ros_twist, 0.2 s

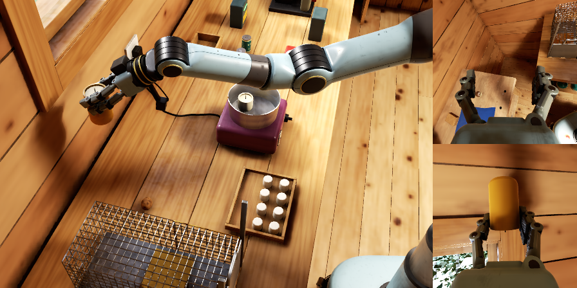R 782 -566 301, 69 -47 -56, 57 82 1, 54. L 598 249 410, 81 -23 -54, -47 -81 -36, 104. Camera 908 249 1011, -32 -58 -75, -88 48 0

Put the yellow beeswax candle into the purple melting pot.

right_twist: {linear: {x: 0.003, y: 0.001, z: 0.079}, angular: {x: 0.00, y: 0.00, z: 0.00}}
right_gripper: {position: 0.046}
left_twist: {linear: {x: 0.001, y: -0.002, z: 0.078}, angular: {x: 0.00, y: 0.00, z: 0.00}}
left_gripper: {position: 0.104}
